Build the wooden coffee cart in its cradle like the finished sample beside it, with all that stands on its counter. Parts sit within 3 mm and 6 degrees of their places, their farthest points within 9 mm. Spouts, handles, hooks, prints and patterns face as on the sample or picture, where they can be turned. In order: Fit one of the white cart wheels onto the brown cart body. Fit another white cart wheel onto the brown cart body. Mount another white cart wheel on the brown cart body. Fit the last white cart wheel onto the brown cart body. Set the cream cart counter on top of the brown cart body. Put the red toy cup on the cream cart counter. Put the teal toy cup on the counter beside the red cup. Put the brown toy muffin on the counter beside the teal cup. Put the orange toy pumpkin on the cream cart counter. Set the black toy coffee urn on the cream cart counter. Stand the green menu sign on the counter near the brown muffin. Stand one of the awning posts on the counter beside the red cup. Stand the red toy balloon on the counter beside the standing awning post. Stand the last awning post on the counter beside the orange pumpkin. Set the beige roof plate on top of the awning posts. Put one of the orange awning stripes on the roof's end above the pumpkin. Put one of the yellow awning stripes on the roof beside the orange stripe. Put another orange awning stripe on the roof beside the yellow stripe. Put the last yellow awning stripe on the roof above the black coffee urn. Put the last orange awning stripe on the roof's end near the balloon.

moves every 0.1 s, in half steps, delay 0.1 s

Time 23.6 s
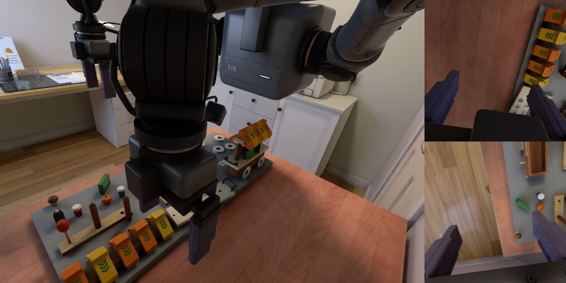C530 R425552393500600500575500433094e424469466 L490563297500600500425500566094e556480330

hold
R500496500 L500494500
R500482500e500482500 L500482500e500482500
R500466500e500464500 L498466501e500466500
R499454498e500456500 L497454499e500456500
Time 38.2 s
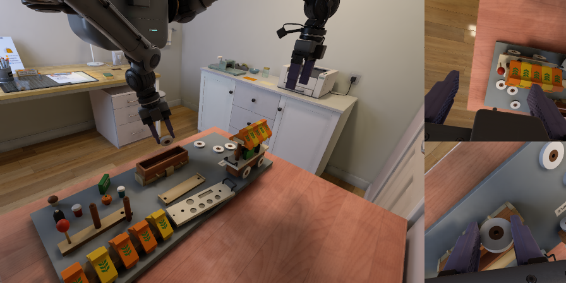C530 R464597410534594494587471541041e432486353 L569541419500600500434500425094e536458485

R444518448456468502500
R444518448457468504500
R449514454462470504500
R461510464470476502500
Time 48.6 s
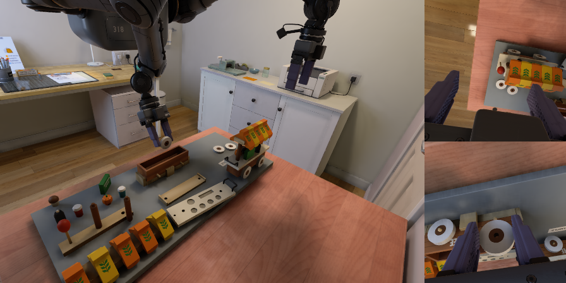C530 R463602412539586467566499575043e459494383 L569542419500600500434500425094e536458485

Re503502501
hold
R500502500
R502520499
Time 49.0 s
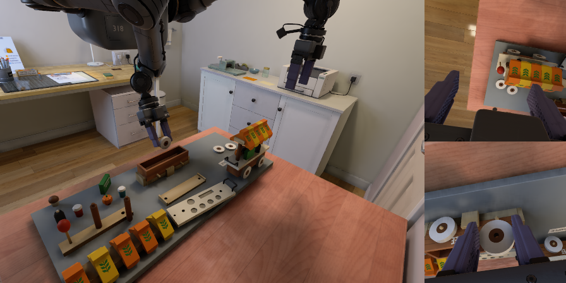C530 R463602412539586466566500575043e459495385 L569541419500600500434500425094e536458485

R502536499
R500542500503498501500
R503540501
R504528495
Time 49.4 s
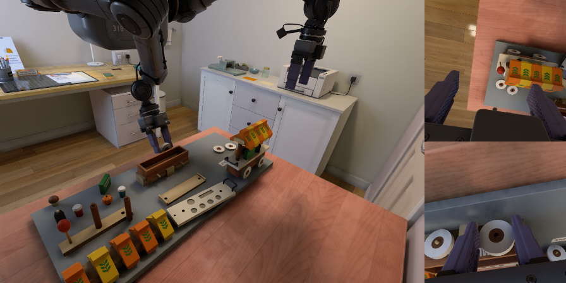C530 R464610412539586467566500576043e459500384 L569542419500600500434500425094e536458485

R509514495
R509504491
R509500491
R511500490e491498482
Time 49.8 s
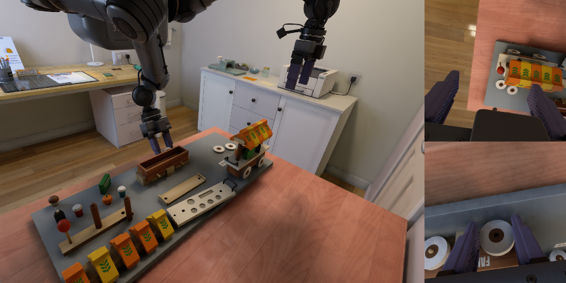C530 R465612410539586467565500576043e458502382 L569542419500600500434500425094e536458485

R512500489e486502478
R515500485e484506477
R516500483497500499490e484510479
R511502487497500499490
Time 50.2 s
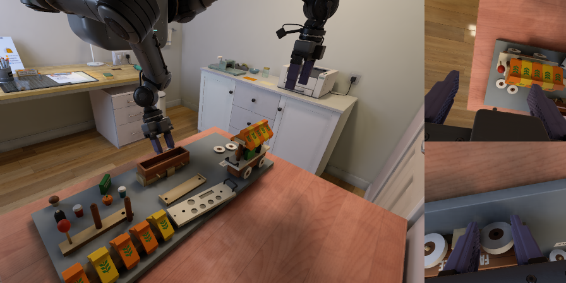C530 R468612409539586468565499576041e455502378 L569542419500600500434500425094e536458485

R505500493500500500490
hold
hold
hold
